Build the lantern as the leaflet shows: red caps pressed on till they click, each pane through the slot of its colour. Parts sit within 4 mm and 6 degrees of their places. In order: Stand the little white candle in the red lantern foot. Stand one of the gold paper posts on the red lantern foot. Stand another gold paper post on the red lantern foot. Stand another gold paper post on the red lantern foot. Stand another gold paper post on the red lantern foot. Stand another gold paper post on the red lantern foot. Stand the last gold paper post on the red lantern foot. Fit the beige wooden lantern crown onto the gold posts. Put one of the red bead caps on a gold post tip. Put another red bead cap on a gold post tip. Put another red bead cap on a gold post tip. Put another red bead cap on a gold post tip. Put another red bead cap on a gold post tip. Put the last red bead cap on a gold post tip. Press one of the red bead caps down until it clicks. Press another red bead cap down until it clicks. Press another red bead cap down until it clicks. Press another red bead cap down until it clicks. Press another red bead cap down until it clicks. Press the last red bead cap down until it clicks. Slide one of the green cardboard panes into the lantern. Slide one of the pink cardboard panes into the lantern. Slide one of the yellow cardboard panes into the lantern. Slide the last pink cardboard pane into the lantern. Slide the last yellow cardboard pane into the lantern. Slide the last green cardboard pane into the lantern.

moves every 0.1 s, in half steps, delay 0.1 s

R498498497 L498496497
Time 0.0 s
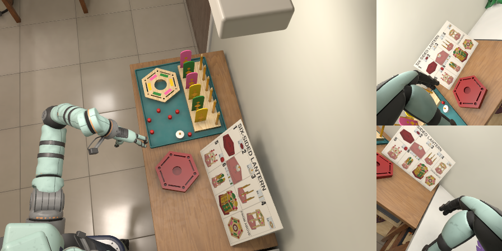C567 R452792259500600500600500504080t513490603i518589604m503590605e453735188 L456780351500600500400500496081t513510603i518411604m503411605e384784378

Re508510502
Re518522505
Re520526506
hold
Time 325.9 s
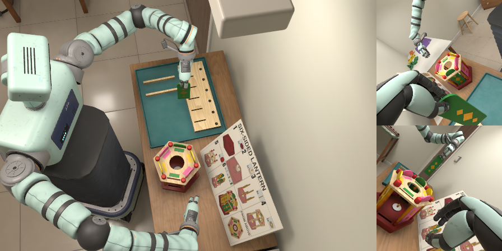C567 R510811303504595532528468591025t513521604i518558605m503559605e441742273 L501781411500600503493497600000t513469604i520456606m506456605e456767483

L483466392496512500500e558494427
L485470391496510500500e555494422
L487472392496510498500e550494415
L485478391494512499500
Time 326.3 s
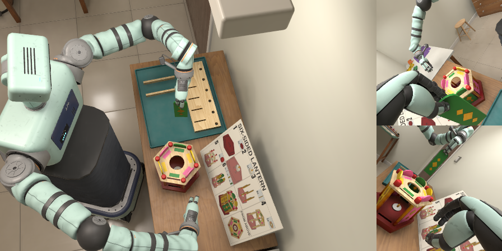C567 R510811303504595532528468591025t513521604i518558605m503559605e441742273 L499774388500600500501500600000t513469604i520456606m506456605e468765468

L484482389496510500500
L486488390496510500500
L486492390494510499500
L486498390496508498500
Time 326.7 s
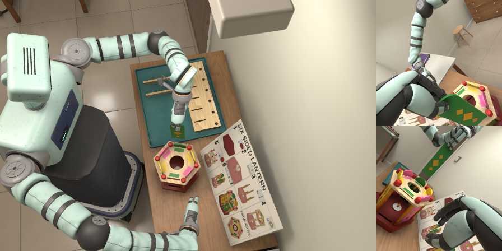C567 R510811303504595532528468591025t513521604i518558605m503559605e441742273 L496771364499600498510502600000t513469604i520456606m506456605e477763449

L486504390497508499500e511508398
L486514393496506500500
L487522402496506498500
L491526430496504498500
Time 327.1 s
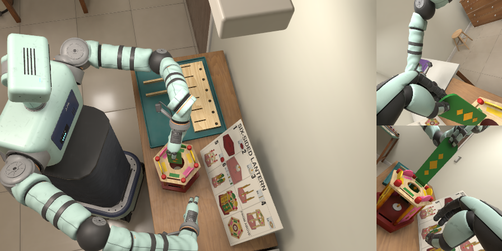C567 R510811302504595532528468590025t513521604i518558605m503559605e441742273 L494773340499600497515503599000t513469604i520456606m506456605e480763427

L494524461497502499500
L497516485
hold
hold
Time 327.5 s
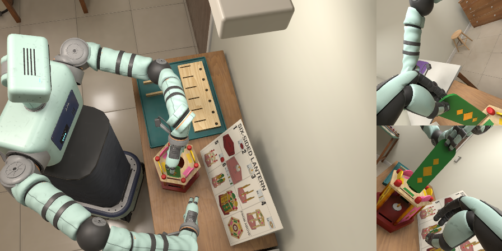C567 R510811302504595532528468590025t513521604i518558605m503559605e441742273 L493778331499600496517504598000t513469604i520456606m506456605e479766418

hold
hold
hold
L498496504
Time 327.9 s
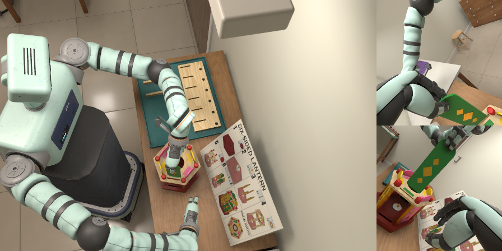C567 R510811302504595532528468590025t513521604i518558605m503559605e441742273 L493778332499600496517505598000t513469604i520456606m506456605e479766418

L499496506
hold
L498498504
hold
